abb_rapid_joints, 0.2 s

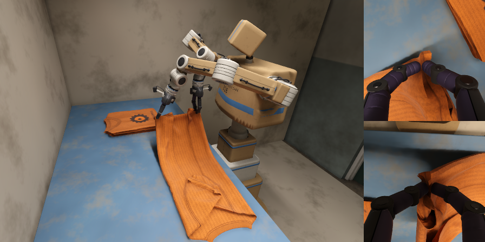R joints 128 -6 -102 99 -68 32 107, 308 -18 184, 0 0 -100, 0 100 0, 1, tips 0 -2 144, 0 15 145. L joints 113 -7 -103 64 -67 7 -130, 525 -15 182, 39 -18 -90, -42 -91 0, 0, tips 0 5 146, 0 -12 146. Torso joints 450. Base. Camera 744 906 662, -32 -82 -47, -94 34 4
T_ROB_R: MoveAbsJ [127.8,-6.3,-101.9,98.7,-68.2,32.4,107.4], vmax, fine, tool0;
T_ROB_R: g_MoveTo 0.6;
T_ROB_R: Set_thumb [0.0,-2.2,143.7];
T_ROB_R: Set_index [0.0,15.0,144.9];
T_ROB_L: MoveAbsJ [112.9,-7.4,-103.5,63.7,-66.7,6.5,-129.8], vmax, fine, tool0;
T_ROB_L: g_MoveTo 0.0;
T_ROB_L: Set_thumb [0.0,4.6,145.5];
T_ROB_L: Set_index [0.0,-11.9,145.6];
Set_torso [450.2];
Set_base [0.0,0.0,0.0];

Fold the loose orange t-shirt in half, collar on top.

T_ROB_R: MoveAbsJ [127.8,-6.5,-101.9,98.5,-68.2,32.5,107.3], vmax, fine, tool0;
T_ROB_R: g_MoveTo 0.0;
T_ROB_R: Set_thumb [0.0,20.4,128.7];
T_ROB_R: Set_index [0.0,-20.8,123.5];
T_ROB_L: MoveAbsJ [112.8,-7.3,-103.4,63.9,-66.7,6.5,-129.8], vmax, fine, tool0;
T_ROB_L: Set_thumb [0.0,-21.5,127.7];
T_ROB_L: Set_index [0.0,26.6,120.4];
Set_base [1.0,25.0,0.0];
